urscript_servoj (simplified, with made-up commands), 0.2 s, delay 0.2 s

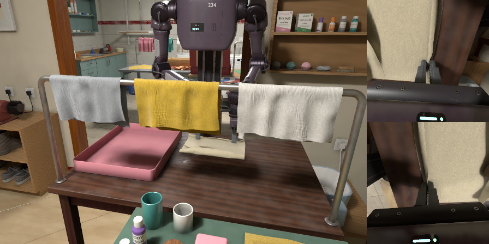R joints -10 9 -48 95 9 -81 -50, 270 4 13, -1 1 -100, 100 0 -1, 2. L joints -30 10 -10 108 -15 -77 -61, 271 178 13, 0 0 -100, -100 0 0, 7. Torso joints 890. Base. Camera 1380 200 510, -91 -22 -35, -24 97 0
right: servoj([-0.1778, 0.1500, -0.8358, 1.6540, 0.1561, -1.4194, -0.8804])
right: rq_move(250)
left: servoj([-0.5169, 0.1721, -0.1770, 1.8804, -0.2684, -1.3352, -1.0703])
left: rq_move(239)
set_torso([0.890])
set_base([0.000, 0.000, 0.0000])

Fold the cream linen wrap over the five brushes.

right: servoj([-0.1490, 0.1762, -0.8129, 1.6445, -0.1244, -1.4120, -0.6211])
right: rq_move(243)
left: servoj([-0.5144, 0.1737, -0.1779, 1.8720, -0.2671, -1.3301, -1.0701])
left: rq_move(243)
